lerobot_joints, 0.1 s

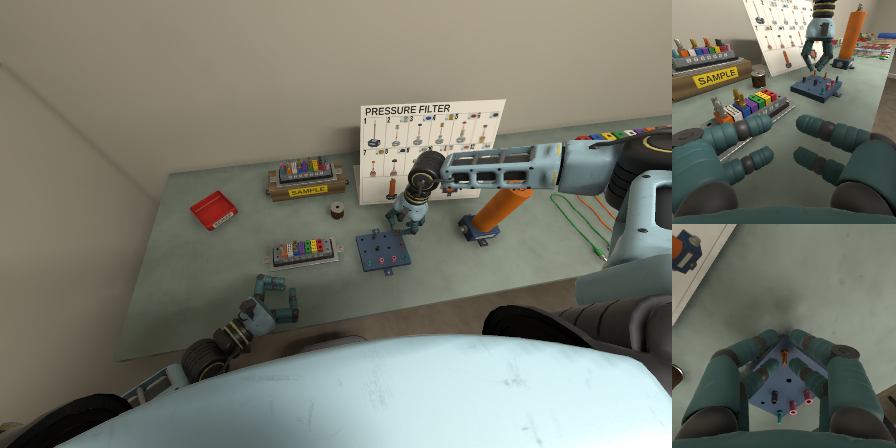R joints 94 58 -123 106 -97 61 10, 427 -274 49, -1 0 -100, -77 -64 0, 11, tips 19 -14 131, 19 14 131, -19 13 131, -19 -14 131. L joints -29 55 -39 125 -137 -12 -115, 299 62 75, 61 -76 -22, -78 -63 0, 20, tips 19 18 109, 19 -18 109, -19 -18 109, -19 18 109. Torso joints 799. Base. Head -11 58. Camera 120 -13 624, 52 -10 -85, -19 -98 0
{"right_j1.pos": 93.5, "right_j2.pos": 58.3, "right_j3.pos": -123.1, "right_j4.pos": 106.4, "right_j5.pos": -96.8, "right_j6.pos": 60.8, "right_j7.pos": 9.6, "right_grip.pos": 10, "right_thumb_x.pos": 18.6, "right_thumb_y.pos": -13.6, "right_thumb_z.pos": 131.0, "right_index_x.pos": 18.6, "right_index_y.pos": 13.6, "right_index_z.pos": 130.9, "right_middle_x.pos": -18.6, "right_middle_y.pos": 13.4, "right_middle_z.pos": 131.1, "right_ring_x.pos": -18.6, "right_ring_y.pos": -13.5, "right_ring_z.pos": 131.0, "left_j1.pos": -28.5, "left_j2.pos": 55.3, "left_j3.pos": -39.4, "left_j4.pos": 125.2, "left_j5.pos": -137.1, "left_j6.pos": -11.5, "left_j7.pos": -115.3, "left_grip.pos": 18, "left_thumb_x.pos": 18.6, "left_thumb_y.pos": 17.9, "left_thumb_z.pos": 109.2, "left_index_x.pos": 18.6, "left_index_y.pos": -18.1, "left_index_z.pos": 109.1, "left_middle_x.pos": -18.6, "left_middle_y.pos": -17.9, "left_middle_z.pos": 108.6, "left_ring_x.pos": -18.6, "left_ring_y.pos": 17.5, "left_ring_z.pos": 108.6, "t1.pos": 798.6, "forward.pos": 0.0, "left.pos": 0.0, "turn_left.pos": 0.0, "pan.pos": -10.9, "tilt.pos": 58.2}

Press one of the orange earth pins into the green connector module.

{"right_j1.pos": 91.9, "right_j2.pos": 57.5, "right_j3.pos": -123.4, "right_j4.pos": 105.4, "right_j5.pos": -97.9, "right_j6.pos": 59.1, "right_j7.pos": 10.1, "right_grip.pos": 10, "right_thumb_x.pos": 18.6, "right_thumb_y.pos": -13.9, "right_thumb_z.pos": 130.9, "right_index_x.pos": 18.6, "right_index_y.pos": 14.1, "right_index_z.pos": 131.2, "right_middle_x.pos": -18.6, "right_middle_y.pos": 13.7, "right_middle_z.pos": 131.2, "right_ring_x.pos": -18.6, "right_ring_y.pos": -13.1, "right_ring_z.pos": 131.2, "left_j1.pos": -28.5, "left_j2.pos": 55.3, "left_j3.pos": -39.4, "left_j4.pos": 125.2, "left_j5.pos": -137.1, "left_j6.pos": -11.6, "left_j7.pos": -115.3, "left_grip.pos": 18, "left_thumb_x.pos": 18.6, "left_thumb_y.pos": 17.9, "left_thumb_z.pos": 109.3, "left_index_x.pos": 18.6, "left_index_y.pos": -18.5, "left_index_z.pos": 109.2, "left_middle_x.pos": -18.6, "left_middle_y.pos": -18.1, "left_middle_z.pos": 108.7, "left_ring_x.pos": -18.6, "left_ring_y.pos": 17.5, "left_ring_z.pos": 108.1, "t1.pos": 798.6, "forward.pos": -0.2, "left.pos": -0.2, "turn_left.pos": 0.0, "pan.pos": -10.9, "tilt.pos": 58.2}
